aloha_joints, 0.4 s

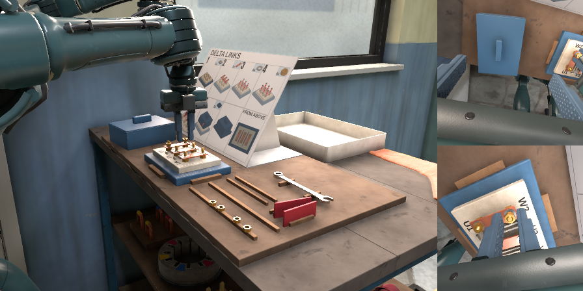R joints 94 -14 -105 52 -78 80 -16, 495 118 81, 1 -1 -100, 99 -17 1, 19. L joints 108 52 -88 83 -81 106 -147, 498 321 266, 0 0 -100, 0 -100 0, 110. Torso joints 388. Base. Camera 79 -711 355, 50 81 -31, 85 -53 0
[1.876, 0.906, -1.542, 1.457, -1.409, 1.858, -2.564, 1.00, 1.640, -0.237, -1.837, 0.911, -1.355, 1.395, -0.277, 0.17, 0.388, 0.000, 0.000, 0.000]

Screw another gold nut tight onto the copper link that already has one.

[1.876, 0.906, -1.542, 1.457, -1.409, 1.858, -2.564, 1.00, 1.619, -0.228, -1.796, 0.921, -1.403, 1.411, -1.155, 0.17, 0.388, 0.000, 0.000, 0.000]
